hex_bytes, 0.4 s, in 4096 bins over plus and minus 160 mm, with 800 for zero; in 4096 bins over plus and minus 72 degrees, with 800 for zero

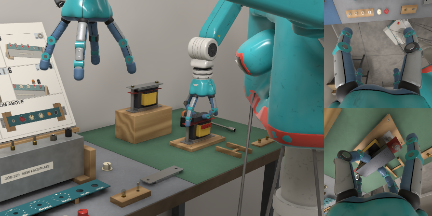R 136 392 1390, 4 100 0, 78 -3 -62, 23, tips 0 -29 111, 78 0 121, 0 8 111, -76 0 121. L -120 134 778, 0 100 0, 4 0 100, 126, tips 0 73 123, 73 0 123, 0 -73 123, -73 0 123. Base. Camera 1324, 1 25 97, 100 -3 0

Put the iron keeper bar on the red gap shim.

7FB80C8457FD80080EEE28008077F480080080080080B80D800800800800800800800800800000800800800800800800800800800800800800800800800
